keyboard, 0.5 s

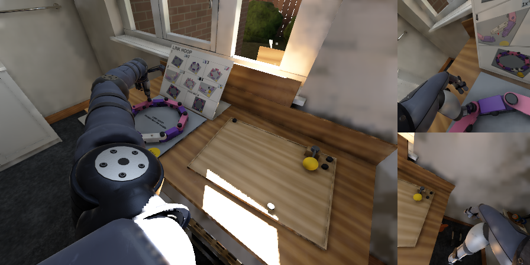R 426 224 90, 0 100 0, 83 0 56, 96, tips 15 -12 123, 21 106 124, 4 106 125, -13 107 122, -28 104 102. L -284 483 823, 0 100 -1, 36 -1 -93, 32, tips 15 -24 124, 24 -70 126, 6 -70 126, -10 -40 66, -21 -39 59. Head 56 43. Camera 1285, 0 68 73, 100 0 0

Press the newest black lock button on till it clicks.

L> f8
